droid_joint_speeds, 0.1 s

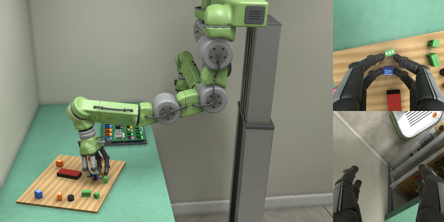R joints 66 -32 41 108 108 161 -18, 189 -438 44, 0 0 -100, 50 87 0, 126, tips 18 -74 147, 18 74 147, -18 74 147, -18 -74 147. L joints 10 1 63 34 116 143 3, 488 298 38, -25 8 -97, 33 94 0, 18, tips 18 17 146, 18 -17 147, -18 -19 147, -18 19 147. Torso joints 724. Base. Camera 182 1585 805, 4 -93 -37, -100 -5 2

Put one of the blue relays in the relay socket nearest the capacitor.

[0.01, 0.00, 0.00, 0.00, 0.00, 0.00, -0.01, 0.00, 0.000, 0.000, 0.000, 0.000, 0.000, 0.000, 0.000, 0.000, 0.000, 0.000, 0.000, 0.000, -0.15, -0.15, 0.51, -0.21, -0.28, 0.28, -0.43, 0.85, 0.000, 0.000, 0.000, 0.000, 0.000, 0.000, 0.000, 0.000, 0.000, 0.000, 0.000, 0.000, 0.000, 0.000, 0.000, 0.00]
